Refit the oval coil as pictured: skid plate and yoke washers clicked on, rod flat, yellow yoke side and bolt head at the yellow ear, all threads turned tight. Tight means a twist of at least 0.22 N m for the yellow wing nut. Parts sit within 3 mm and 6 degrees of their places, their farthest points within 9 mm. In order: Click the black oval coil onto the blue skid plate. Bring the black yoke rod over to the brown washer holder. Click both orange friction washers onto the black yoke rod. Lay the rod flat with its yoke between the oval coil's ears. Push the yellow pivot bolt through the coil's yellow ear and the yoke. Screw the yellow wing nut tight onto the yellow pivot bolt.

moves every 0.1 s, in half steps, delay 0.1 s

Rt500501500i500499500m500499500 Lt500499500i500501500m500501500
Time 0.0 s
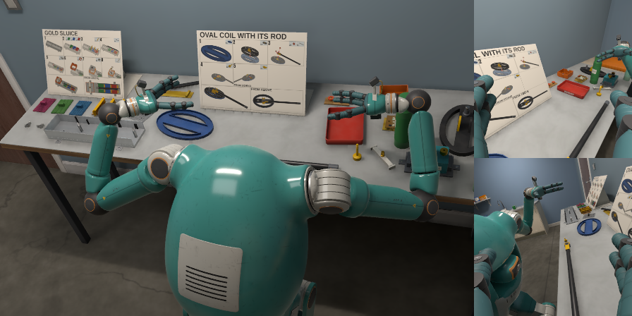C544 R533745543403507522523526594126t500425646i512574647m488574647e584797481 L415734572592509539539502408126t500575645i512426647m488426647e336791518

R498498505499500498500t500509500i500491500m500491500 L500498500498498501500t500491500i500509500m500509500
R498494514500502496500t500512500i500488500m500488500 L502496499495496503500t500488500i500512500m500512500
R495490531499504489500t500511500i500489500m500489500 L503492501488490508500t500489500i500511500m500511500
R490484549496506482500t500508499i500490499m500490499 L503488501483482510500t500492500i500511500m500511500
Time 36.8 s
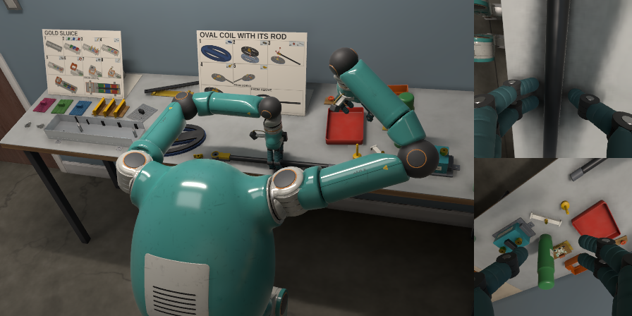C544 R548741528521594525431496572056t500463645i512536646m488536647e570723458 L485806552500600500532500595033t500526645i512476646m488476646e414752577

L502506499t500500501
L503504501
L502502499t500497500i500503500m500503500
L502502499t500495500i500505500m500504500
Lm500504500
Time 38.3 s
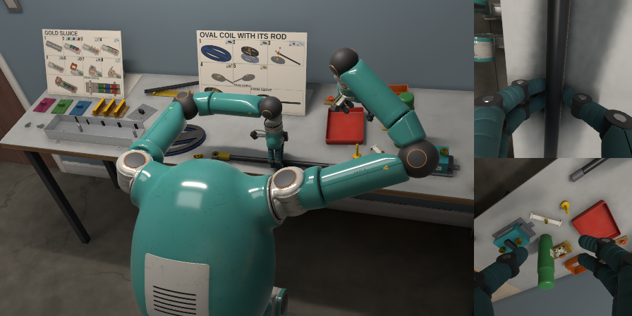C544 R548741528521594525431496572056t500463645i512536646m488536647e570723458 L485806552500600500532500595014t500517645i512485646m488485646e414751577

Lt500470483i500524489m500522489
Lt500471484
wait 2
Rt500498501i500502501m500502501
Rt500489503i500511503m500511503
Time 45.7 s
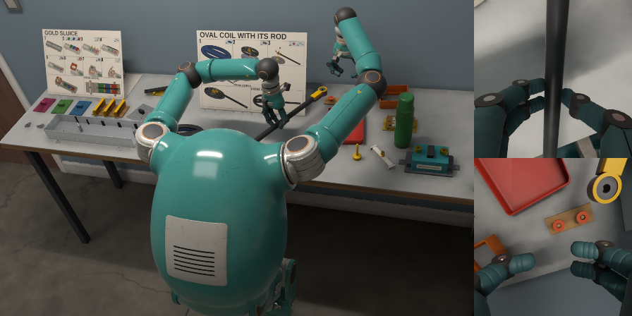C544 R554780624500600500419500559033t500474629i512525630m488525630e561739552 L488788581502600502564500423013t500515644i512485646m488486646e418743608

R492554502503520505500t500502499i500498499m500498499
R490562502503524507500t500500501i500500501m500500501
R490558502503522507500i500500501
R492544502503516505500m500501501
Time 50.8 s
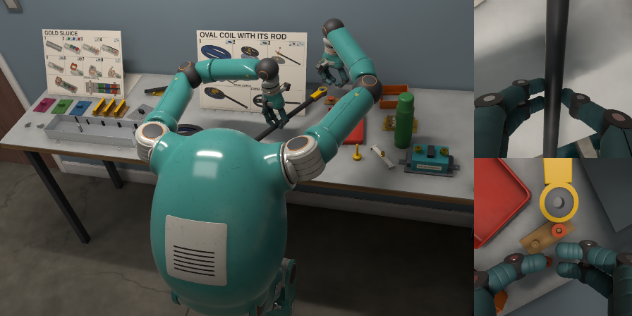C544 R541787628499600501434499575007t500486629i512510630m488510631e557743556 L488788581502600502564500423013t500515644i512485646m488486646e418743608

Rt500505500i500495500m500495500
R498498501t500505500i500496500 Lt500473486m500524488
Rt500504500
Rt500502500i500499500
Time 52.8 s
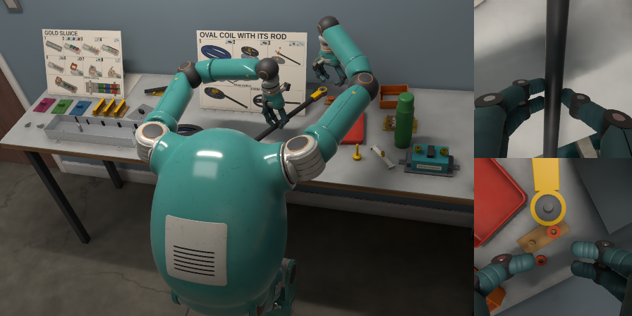C544 R541787629500600500432500573035t500474630i512525631m488525631e557743557 L488788581502600502564500423013t500515645i512486646m488486646e418743608

R546536514500478500500
R551540516500474500500
R549538515500476500500
R539530513500480500500
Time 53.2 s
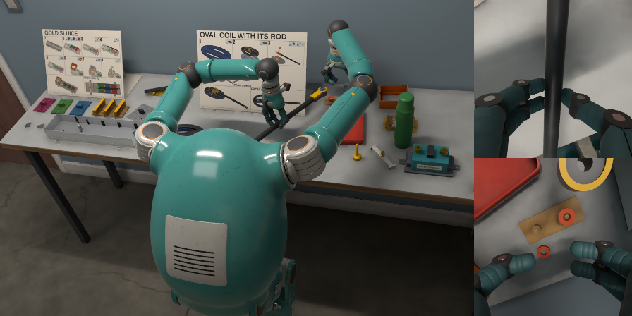C544 R551795632500600500421500561034t500474630i512525631m488525631e555746558 L488788581502600502564500423013t500515645i512486646m488486646e418743608

R527522510500486500500
R516512506500492500500
R508506503
hold
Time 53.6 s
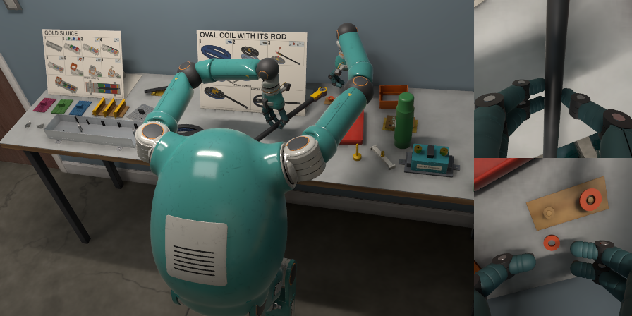C544 R557799634500600500415500553034t500474630i512525631m488525631e553747560 L488788581502600502564500423013t500515645i512486646m488486646e418743608

hold
hold
R500506500
R500514500
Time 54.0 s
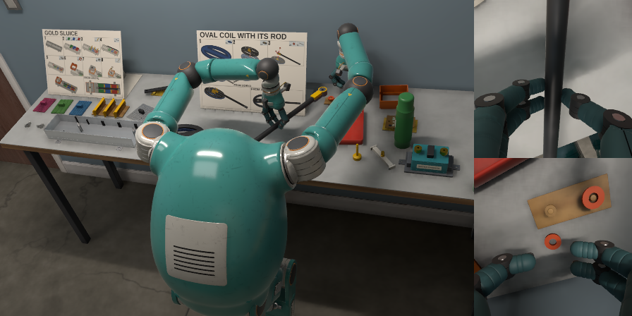C544 R557800634500600500415500553034t500474630i512525631m488525631e553748560 L488788581502600502564500423013t500515645i512486646m488486646e418743608

R500524500
R500530500502500499500
R499532498
R499528498
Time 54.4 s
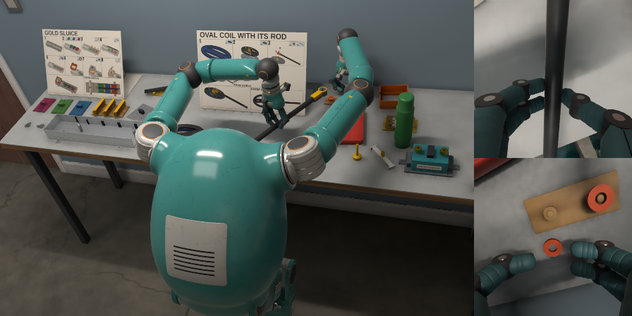C544 R557806634500600500415500553034t500474630i512525631m488525631e554751559 L488788581502600502564500423013t500515645i512486646m488486646e418743608

R500522500
R498516501
R500510500
hold
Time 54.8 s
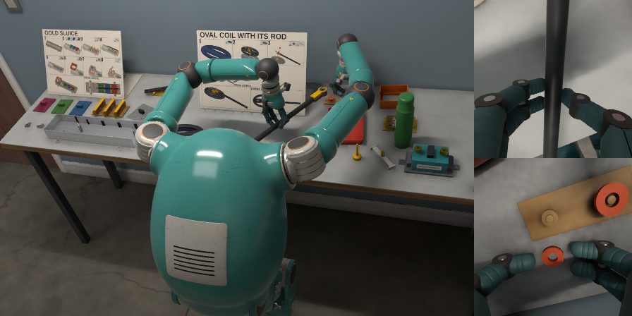C544 R557809634500600501415500553034t500474630i512525631m488525631e554753559 L488788581502600502564500423013t500515645i512486646m488486646e418743608

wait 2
Rt500504500i500496500m500496500
Ri500495500m500495500
Rt500504500i500495500m500495500
Rt500503500i500495500m500495500
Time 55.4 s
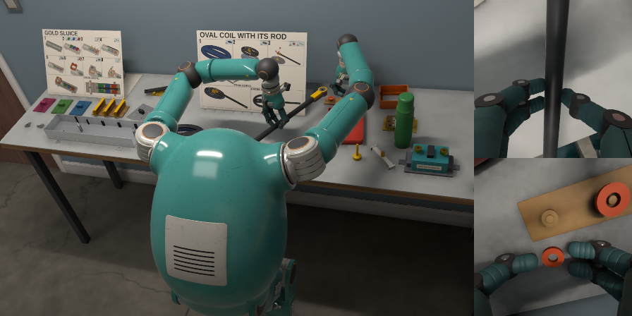C544 R557809634500600501415500553026t500477629i512521630m488521631e554753559 L488788581502600502564500423013t500515645i512486646m488486646e418743608

Ri500495500m500495500
Rt500503500i500495500m500495500
Rt500503500i500495500m500495500
Rt500504500i500495500m500495500
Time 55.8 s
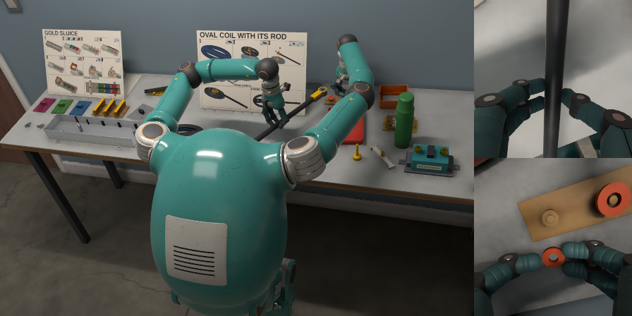C544 R557809634500600501415500553018t500480629i512515630m488515631e554753559 L488788581502600502564500423013t500515645i512486646m488486646e418743608

Rt500504500i500495500m500495500
Rt500499500i500500501m500498500
Rt500501499i500499499m500499499
Rt500503498i500498498m500498498
hold
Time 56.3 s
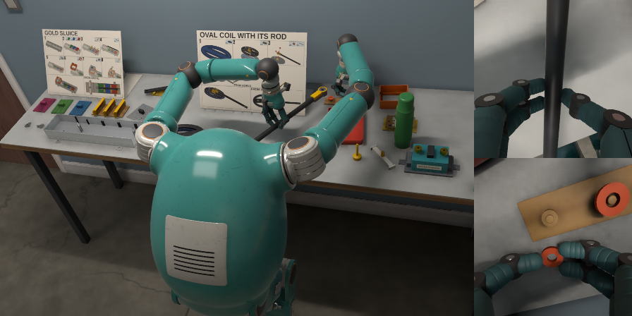C544 R557809634500600501415500553015t500481629i512513631m488513631e554753559 L488788581502600502564500423013t500515645i512486646m488486646e418743608

Rt500504499i500496499m500497499
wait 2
R500496500
R500492500
R500486500
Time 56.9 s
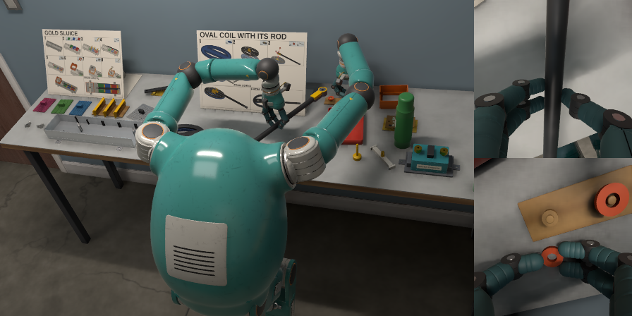C544 R557809634500600500415500553014t500482630i512513631m488513631e554752559 L488788581502600502564500423013t500515645i512486646m488486646e418743608

R500484500
R500482500
R500482500
R500480500
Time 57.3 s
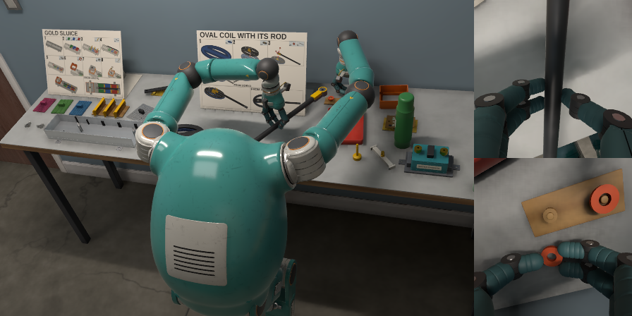C544 R557805634500600501415500553014t500482630i512513631m488513631e554751559 L488788581502600502564500423013t500515645i512486646m488486646e418743608

R500482500
R500484500
R500486500
hold
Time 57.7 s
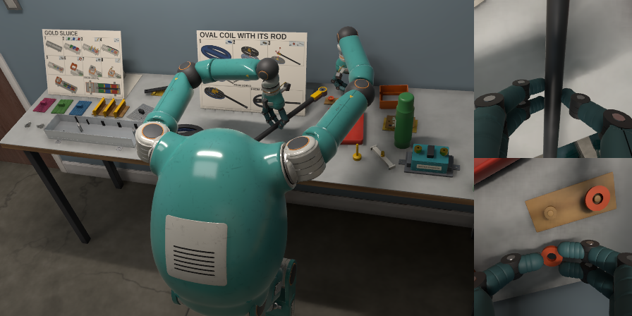C544 R557801634500600501415500553014t500482630i512513631m488513631e554749559 L488788581502600502564500423013t500515645i512486646m488486646e418743608

hold
hold
R495494498500502500500
R488488497500506500500
R480480494500510500500e506488495
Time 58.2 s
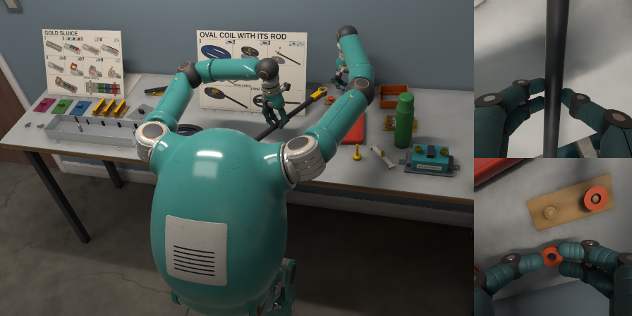C544 R556800634500600500416500554014t500482630i512513631m488513631e555748559 L488788581502600502564500423013t500515645i512486646m488486646e418743608

R472476491500514500500e508486494
R467472491500516500500e506486495
R466472489498516501500e505484496
R466470489498518501500e503486496
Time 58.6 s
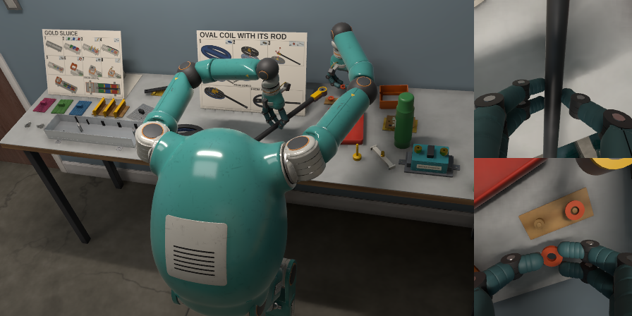C544 R550795632500600501422500563014t500482630i512513631m488513631e556745557 L488788581502600502564500423013t500515645i512486646m488486646e418743608

R466470489500518500500
R466470489500516500500
R469474490498514501500
R477478493498512501500
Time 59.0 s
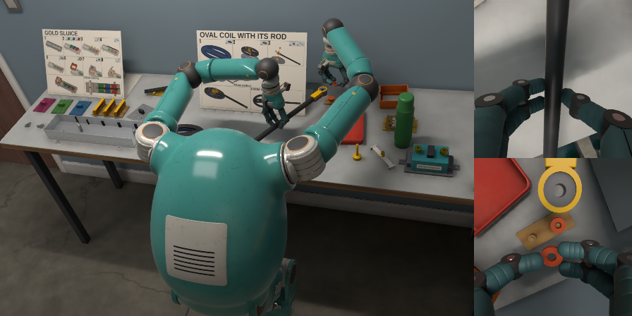C544 R542789629500600500431500572014t500482630i512513631m488513631e556743557 L488788581502600502564500423013t500515645i512486646m488486646e418743608

R485486496501508502500
R492494497
hold
hold
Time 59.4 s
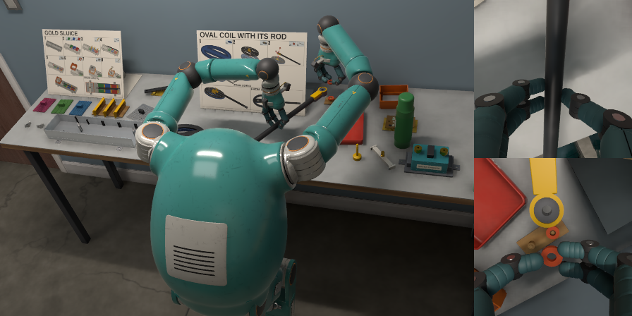C544 R539786628500600500434500576014t500482630i512513631m488513631e557742557 L488788581502600502564500423013t500515645i512486646m488486646e418743608

hold
L509504500500498500500
L519510502502494499500
L531518505503490501500
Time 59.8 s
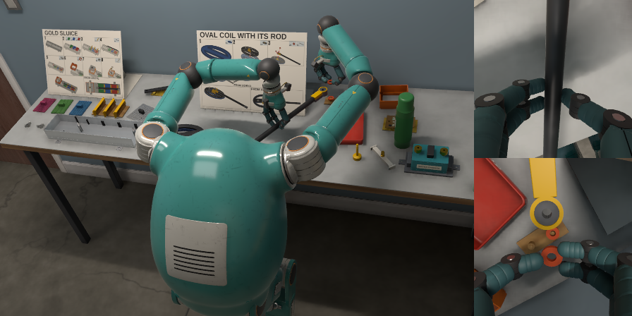C544 R539786628500600500434500575014t500482630i512513631m488513631e557742557 L490789581502600503565501424013t500515645i512486646m488486646e419744608

L541524507503488501500
L547526507503488501500
L545526507503488501500
L536526505502490499500
